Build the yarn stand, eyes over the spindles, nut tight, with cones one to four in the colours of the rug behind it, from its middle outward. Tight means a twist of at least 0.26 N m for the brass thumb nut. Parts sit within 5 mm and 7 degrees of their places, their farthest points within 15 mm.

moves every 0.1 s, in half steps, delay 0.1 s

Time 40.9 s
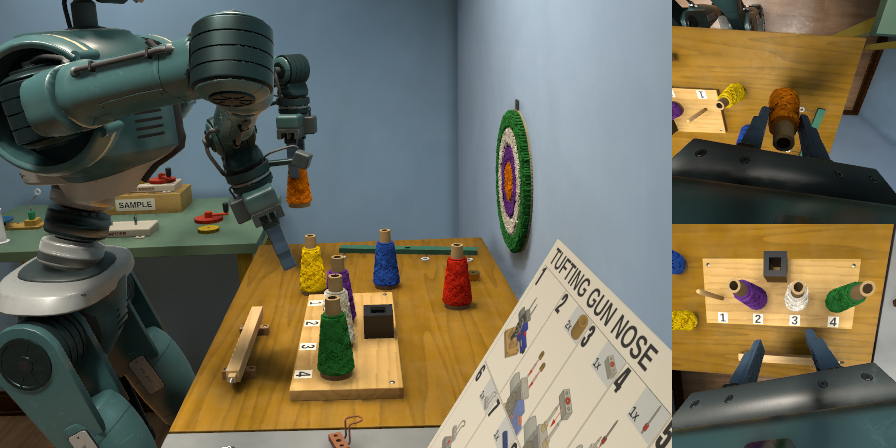C514 R477583514531595507523500403058e474504442 L479568616500600500527499596040e430514669

L533498398498530501500e613470457
L534500396498530501500
L535502398500530500500
L535504398500530500500
L535506398498530499500
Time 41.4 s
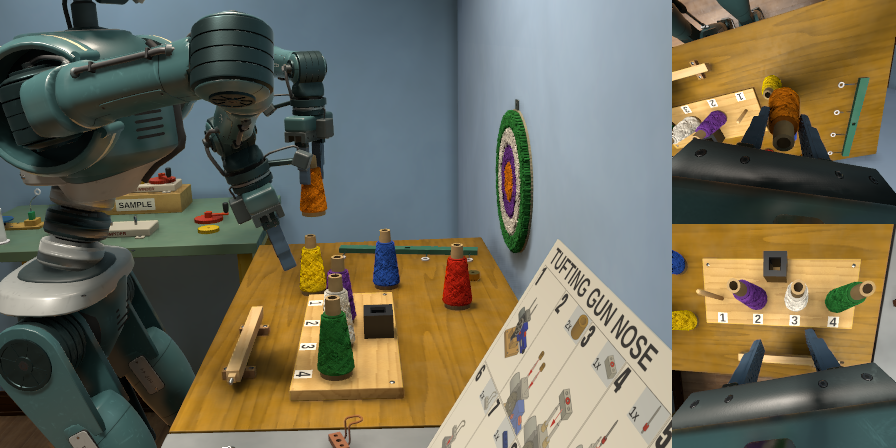C514 R478583514531595507523500403058e474504442 L488568588500600501553499585040e459509654

L533516400498530499500
L532526402499530498500e576502413
L530532411500526500500e563504419
L526532425498522501500
L518526450498516501500
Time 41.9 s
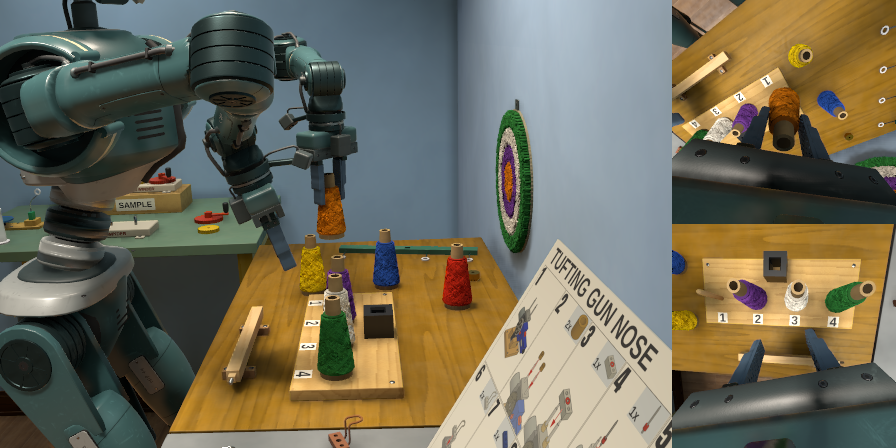C514 R478584514531595507523500403058e474504442 L497574563500600500573500569040e478510633

L510518475499508498500
L504512491499504498500
L501508498
L500506500
hold
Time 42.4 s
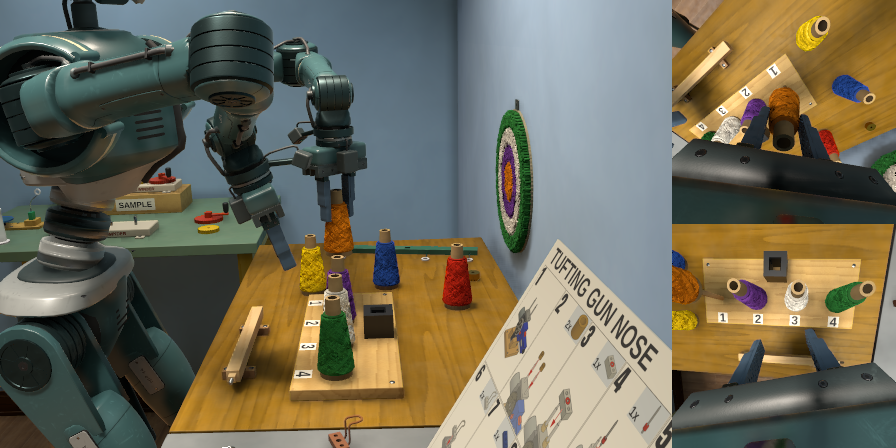C514 R478583514531595507523500403058e474504442 L499578557500600500577500564040e480512630

hold
L501500502
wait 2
L500500500
hold
L500502500
L500508500
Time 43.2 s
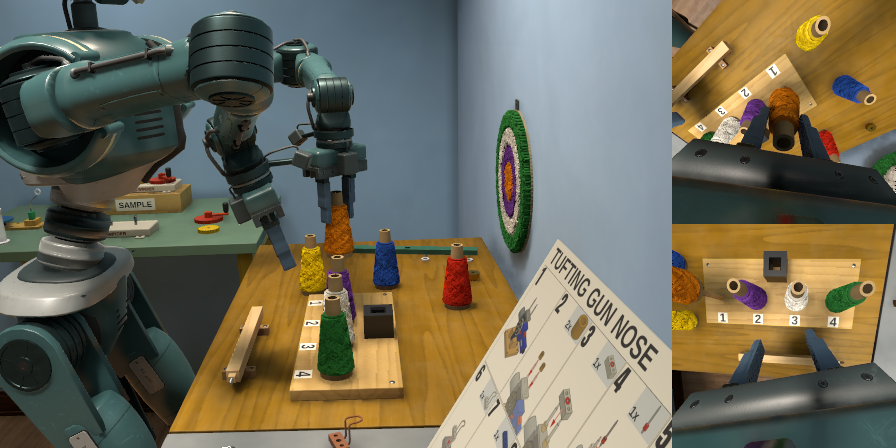C514 R478584514531595507523500403058e474504442 L499578557500600500577500564040e480512630

L502516501
L502522501501500502500
L501524502
L500526500
L500530500
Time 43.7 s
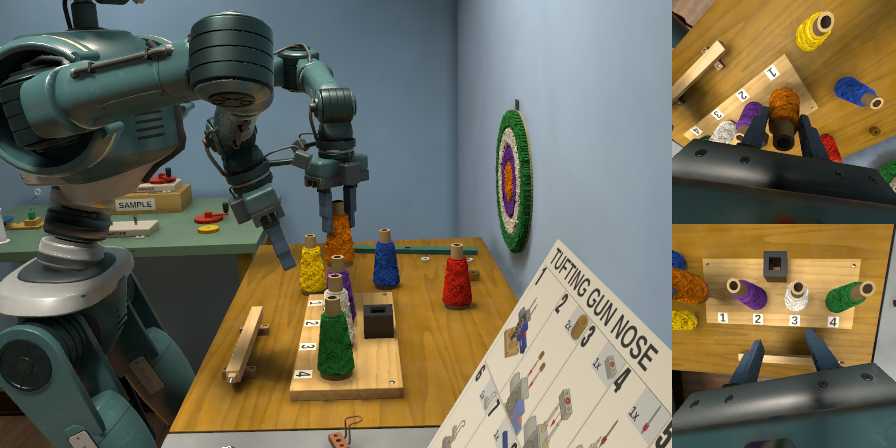C514 R478584514531595507523500403058e474504442 L499584558499600500577500564040e480515629

L500542500
L500554500
L500558500
L500556500
L499542498
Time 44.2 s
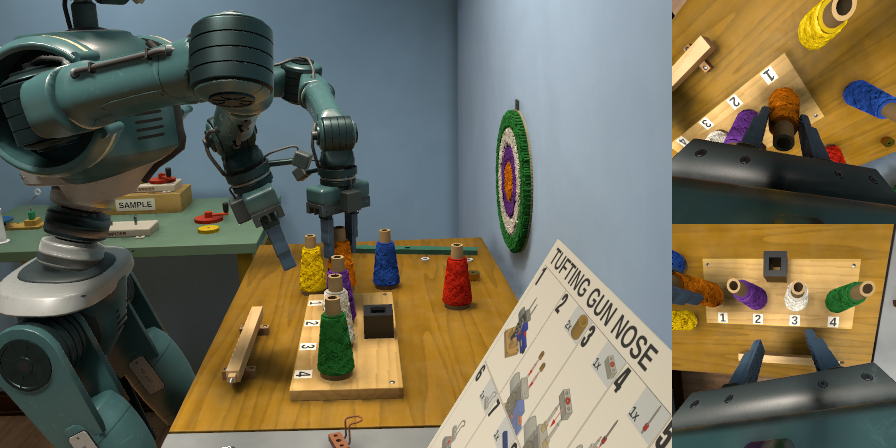C514 R478584514531595507523500403058e474504442 L499598558499600500577500564040e481522628

L499526498
L500510500
hold
hold
hold
R493506496508514506492 L500500500500500500517
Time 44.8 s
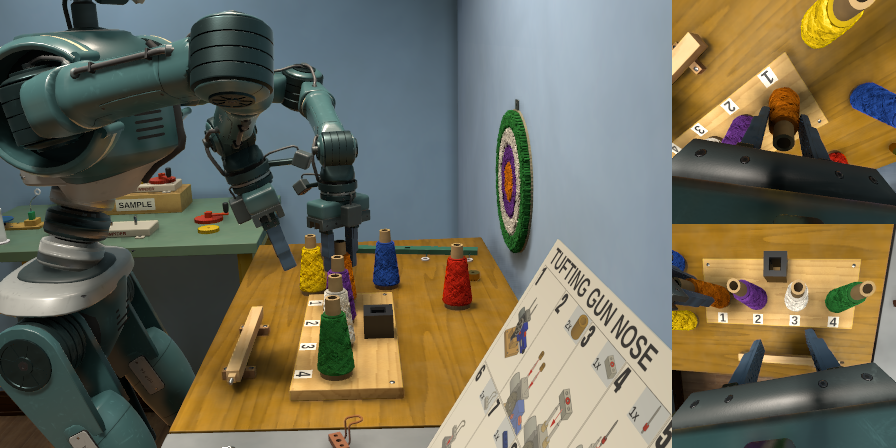C514 R478584514531595507523500403058e474504442 L499601558499600500577500564040e481524627

R488514493520528511500 L500498500
R482520488529542515500 L500488500
R478524487534550518500e463544439 L500474500
R474526486537556521500e453544434 L500450500
R474526486535556524500 L504430501
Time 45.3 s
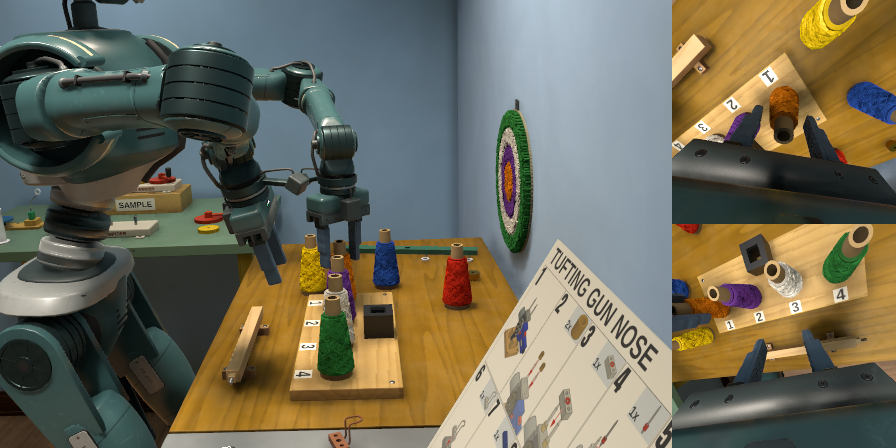C514 R472589512522595522483526405050e466514429 L499596558500600500577500564057e481521628

R476528486534554526500 L518420506500498500500
R476526486534554526500 L536422511500494500500
R476526486532554529500 L552438517500492500500
R474526486532552533500e434526453 L557458520500494500500
R476526486530550535500e438516463 L545486515500496500500
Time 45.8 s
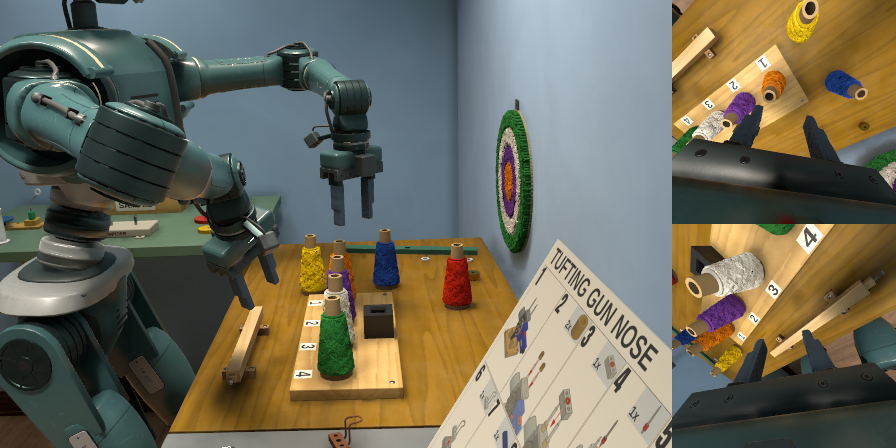C514 R466596508514590541433539437050e449525414 L509578561500600500574500567057e480513630

R476526486529550538500 L529506509
R476526488527550540500 L512512505
R480526489528550542500
R483528492528548542500
R489528497525544541500
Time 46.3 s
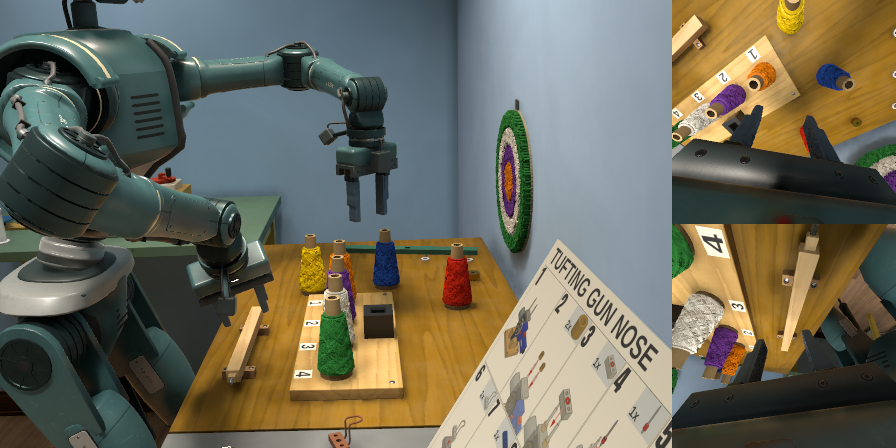C514 R460602505506581558404521480050e437528408 L513579562500600500573500568057e480514630

R494526500519534534500
R498522501512522524500
R500516500505510511500e510502506
R498512501501502504500
R500508500
